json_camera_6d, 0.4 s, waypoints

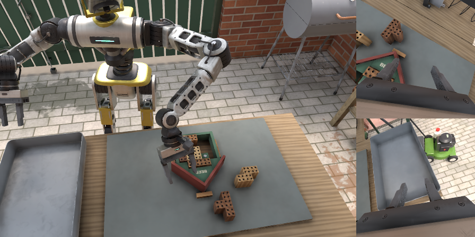R -605 15 900, 0 98 18, -100 1 -3, 45. L 14 193 847, 24 92 30, -90 33 -30, 83. Base. Camera 916, 2 -64 -77
{"right": {"position": [-0.605, 0.015, 0.900], "rotation": [0.026, 0.180, -0.983, -1.000, 0.008, -0.025], "gripper": 0.045}, "left": {"position": [0.014, 0.193, 0.847], "rotation": [0.372, 0.200, -0.906, -0.897, 0.327, -0.296], "gripper": 0.083}, "base": [0.000, 0.000, 0.000]}

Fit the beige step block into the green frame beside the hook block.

{"right": {"position": [-0.604, 0.015, 0.900], "rotation": [0.026, 0.180, -0.983, -1.000, 0.008, -0.025], "gripper": 0.045}, "left": {"position": [0.104, 0.186, 0.855], "rotation": [0.658, 0.030, -0.752, -0.614, 0.600, -0.513], "gripper": 0.083}, "base": [0.000, 0.000, -0.001]}
